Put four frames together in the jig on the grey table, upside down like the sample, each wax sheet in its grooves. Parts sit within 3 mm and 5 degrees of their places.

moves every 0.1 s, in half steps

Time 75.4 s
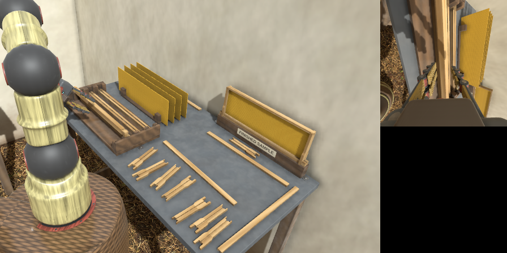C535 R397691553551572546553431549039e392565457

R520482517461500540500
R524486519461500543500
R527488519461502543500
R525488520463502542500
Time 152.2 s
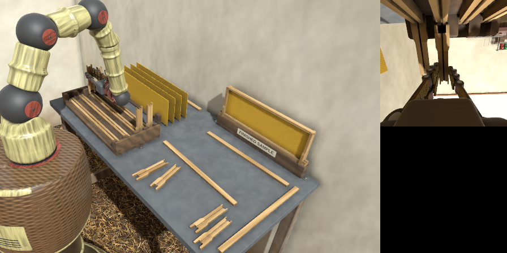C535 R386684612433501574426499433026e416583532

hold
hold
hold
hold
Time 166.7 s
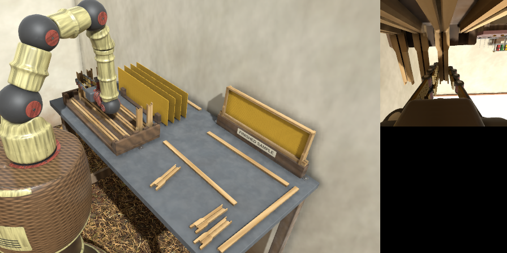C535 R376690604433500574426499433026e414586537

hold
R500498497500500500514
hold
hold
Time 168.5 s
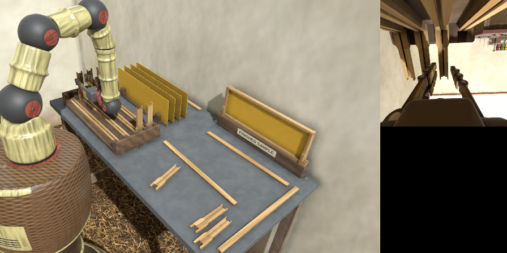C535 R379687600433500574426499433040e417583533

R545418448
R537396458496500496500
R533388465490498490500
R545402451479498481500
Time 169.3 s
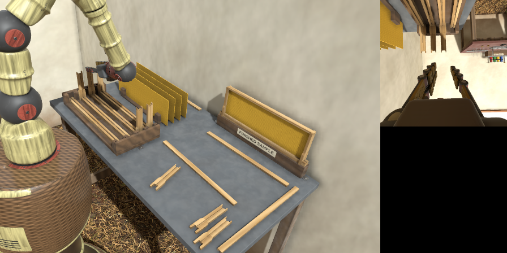C535 R403657574437537569426499433040e408541490

R592508408458500463500
R590514406458498463500
R592520405460498461500
R592522405461500463500
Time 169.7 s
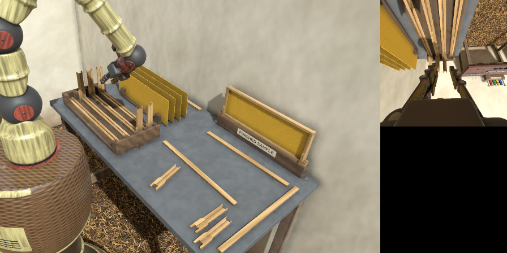C535 R423660554451569553426499433034e400533478

R592522405461504466500
R592522405462508467500
R590522406465510470500
R590522406468514476500
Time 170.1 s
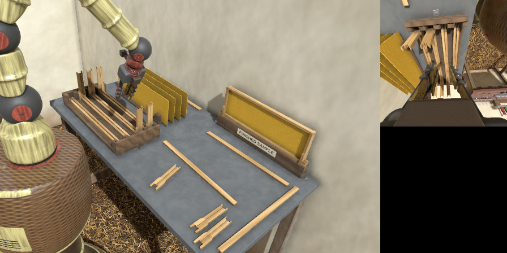C535 R443665534472590534422499437034e397530473

R592522405469518477500
R592522405472522480500
R590520406475526483500
R590522406478530486500
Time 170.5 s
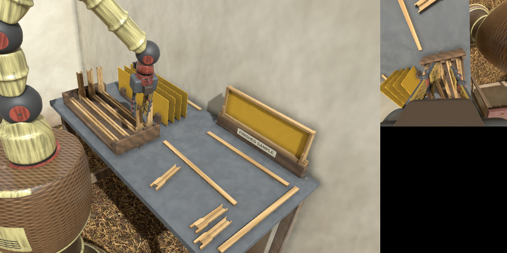C535 R462671514488597519413499451034e401530471

R590522406478532488500
R590520406480534491500
R590520406482536493500
R589520405483540494500
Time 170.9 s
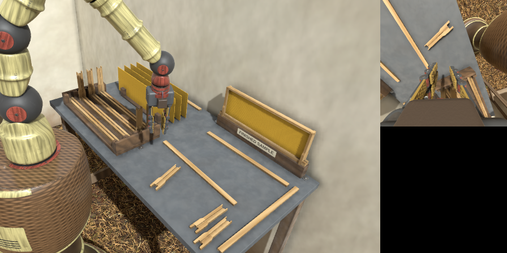C535 R482676494496600508404498474034e411534470

R589520405487542496500
R588520406490546496500
R588520406492548497500
R588520406493550498500
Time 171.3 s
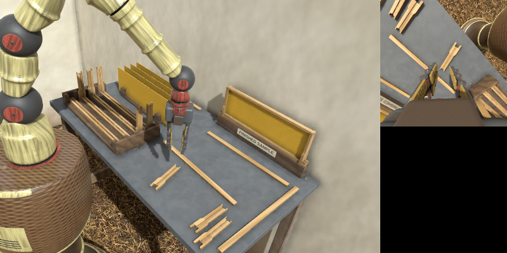C535 R501681474499600502400498507034e425539465

R588522406496550499500
R588522406497552497500
R588520406497554497500
R588522406499552499500
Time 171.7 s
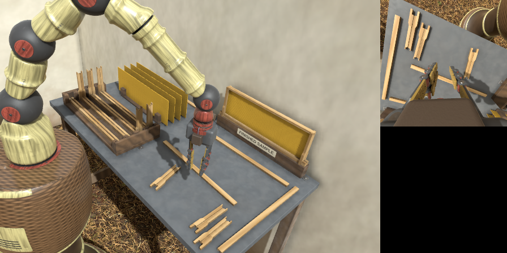C535 R520686455498600501410498544034e440548458

R585528409499552499500
R578540419497546497500
R563546433497538497500
R537548461499524496500
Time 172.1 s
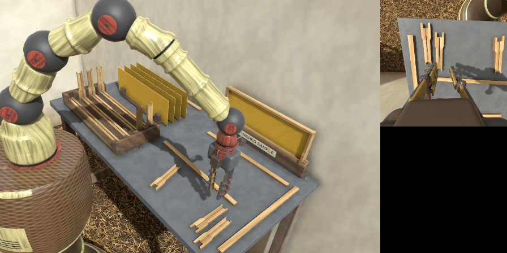C535 R536695437498600500430498571034e454561449

R512544486
R499526499
hold
hold
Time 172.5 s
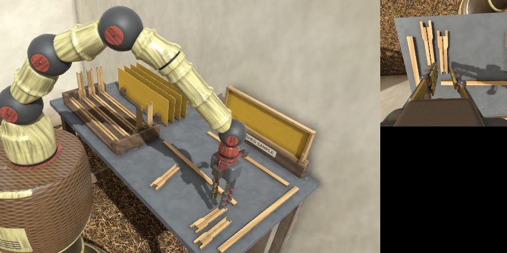C535 R538701436500600500433500574034e457565448

R500496500500500500500
hold
R499498499
hold
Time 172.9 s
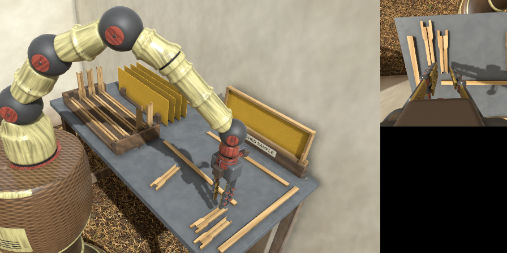C535 R538701436499600500433500574034e457565448

hold
hold
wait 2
R497520500
R497542500
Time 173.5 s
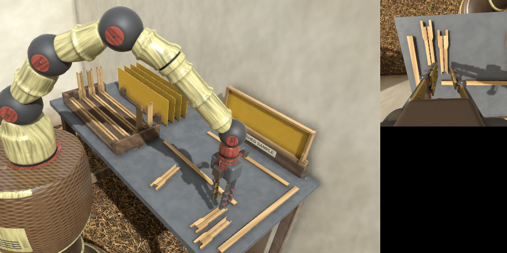C535 R538703436500600500433500574034e458566448

R497558500
R499556499
R496544499
R496528499500500500488
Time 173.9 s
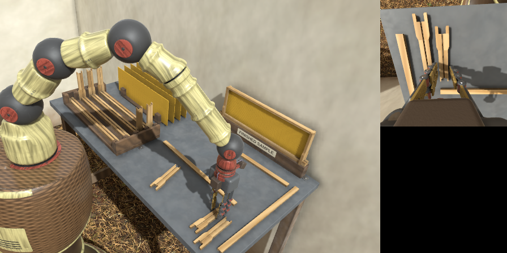C535 R538715436499600500433499574034e462572447

R497512500
R497504500
hold
hold
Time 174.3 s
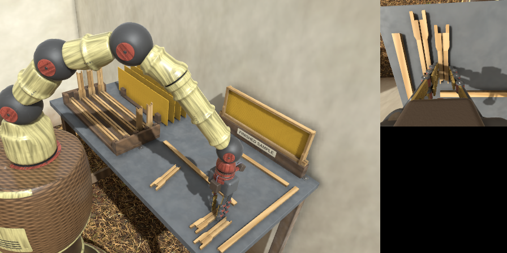C535 R538717436499600500433499574027e463574447

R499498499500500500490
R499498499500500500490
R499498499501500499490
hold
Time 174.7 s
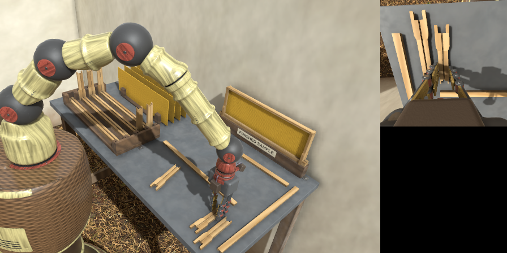C535 R538717436499600500433499574026e463574447

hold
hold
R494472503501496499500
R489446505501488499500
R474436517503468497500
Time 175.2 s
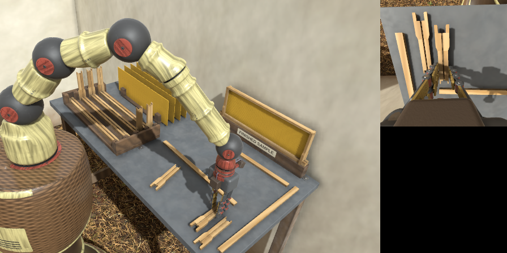C535 R537712436500600501430499571026e461570447

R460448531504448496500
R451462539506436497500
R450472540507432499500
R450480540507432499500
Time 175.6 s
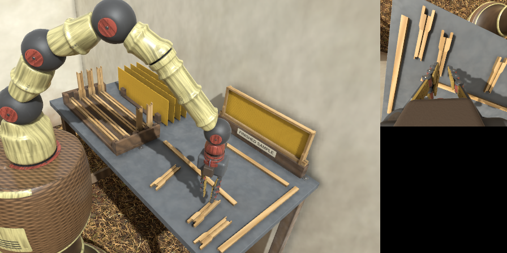C535 R528704444502600505406500534022e452560450

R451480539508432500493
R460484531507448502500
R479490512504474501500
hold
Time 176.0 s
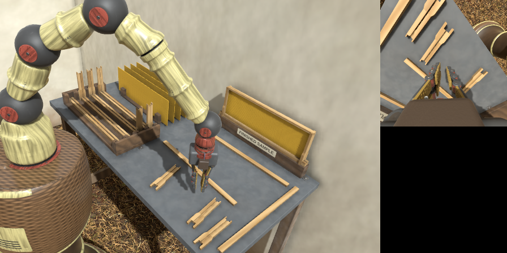C535 R520701451499600509400500498016e447556452

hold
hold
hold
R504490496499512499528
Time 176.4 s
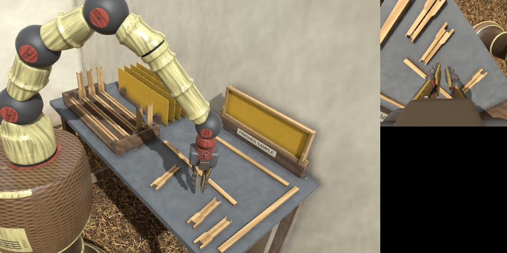C535 R520701450499600509400499498015e448556452

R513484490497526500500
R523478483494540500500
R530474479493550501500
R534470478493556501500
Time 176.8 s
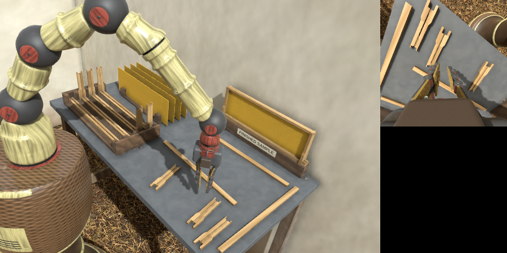C535 R525697447501600506403499525025e448556452

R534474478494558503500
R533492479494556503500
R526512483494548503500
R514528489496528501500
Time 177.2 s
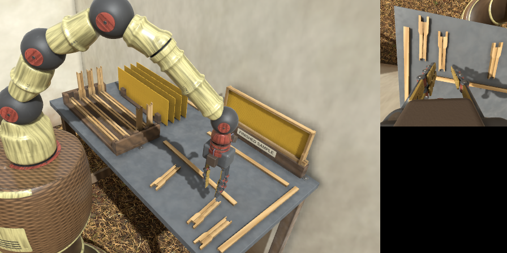C535 R532696443499600501421499562043e452559452

R503532494
R496522499
hold
hold
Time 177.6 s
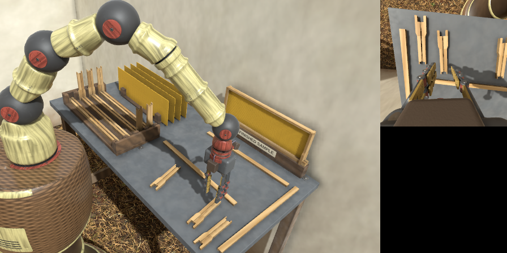C535 R533701443499600500424499565043e454562451

hold
hold
R499520499
R497544500500502500500
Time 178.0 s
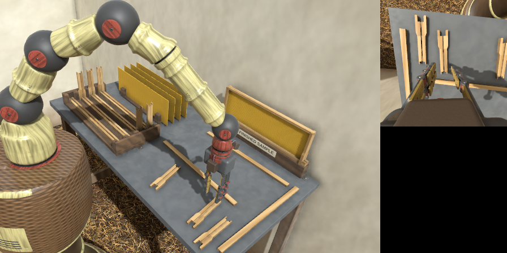C535 R533703443499600500424500564043e455563451

R496558499
R499554499
R497544500
R497530500500500497479
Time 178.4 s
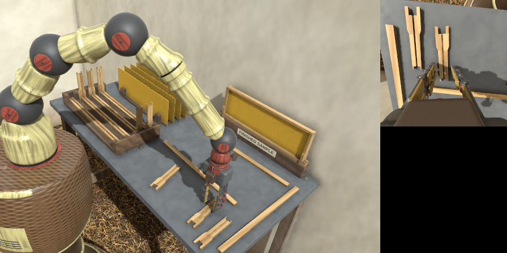C535 R533715443499600500424499565043e460570451

R496514499
R496504499
hold
hold
